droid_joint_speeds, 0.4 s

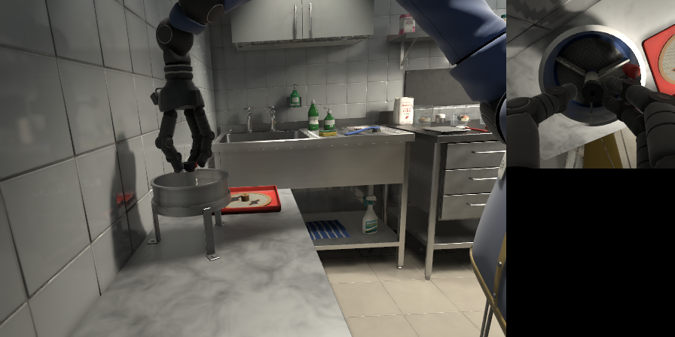R joints 146 5 -142 99 -37 48 -79, 756 8 1019, 0 0 -100, -16 -99 0, 36, tips 0 -30 177, 15 28 178, -15 29 178. Torso joints 488. Camera 345 583 1147, 39 -89 -22, -92 -39 -5

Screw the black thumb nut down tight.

[0.10, -0.11, -0.19, 0.03, 0.32, 0.05, -1.76, 0.76, 0.000, 0.000, 0.000, 0.000, 0.000, 0.000, 0.000, 0.000, 0.000, 0.000]
